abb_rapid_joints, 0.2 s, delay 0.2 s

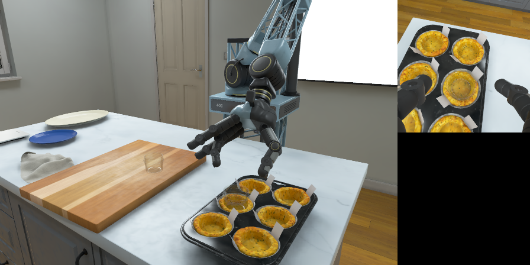R joints -68 39 -44 112 139 5 -16, 759 360 142, 71 9 -70, 15 -99 3, 93, tips 0 -59 175, 30 124 157, 0 57 178, -30 124 157. Torso joints 573. Camera 1339 657 428, -77 -56 -30, -58 81 -1
MoveAbsJ [-67.9,39.2,-44.3,112.2,138.5,4.6,-16.3], vmax, fine, tool0;
g_MoveTo 93.3;
Set_thumb [0.0,-59.4,175.5];
Set_index [30.3,124.0,157.5];
Set_middle [0.0,57.2,177.8];
Set_ring [-30.3,124.0,157.5];
Set_torso [573.3];

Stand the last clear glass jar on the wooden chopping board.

MoveAbsJ [-68.1,41.3,-44.7,111.5,139.5,4.9,-15.2], vmax, fine, tool0;
g_MoveTo 77.5;
Set_thumb [0.0,-50.1,175.5];
Set_index [30.3,124.3,157.2];
Set_middle [0.0,48.1,177.8];
Set_ring [-30.3,124.3,157.2];
